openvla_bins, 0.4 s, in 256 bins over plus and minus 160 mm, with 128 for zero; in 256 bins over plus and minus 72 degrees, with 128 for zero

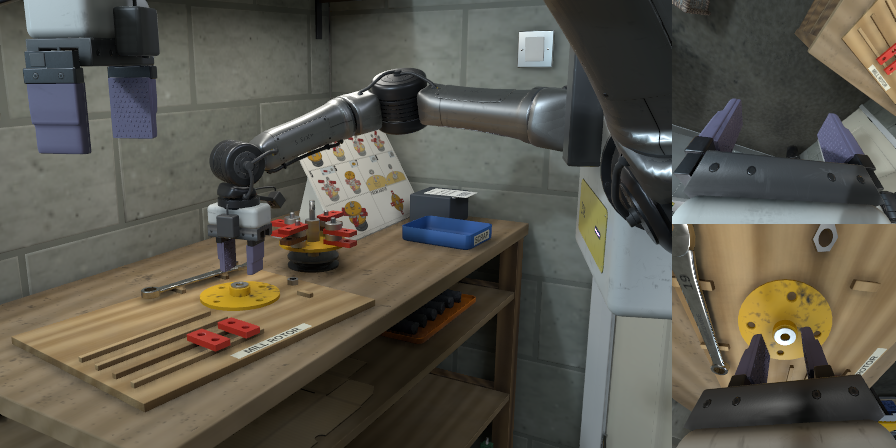R -161 68 1169, 1 97 23, 92 8 -37, 41. L -187 -75 550, 1 97 23, 21 -23 95, 94. Base. Camera 404, -1 -97 -23

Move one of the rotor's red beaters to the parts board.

154 84 174 128 137 130 112 128 128 128 128 128 128 255 128 128 128
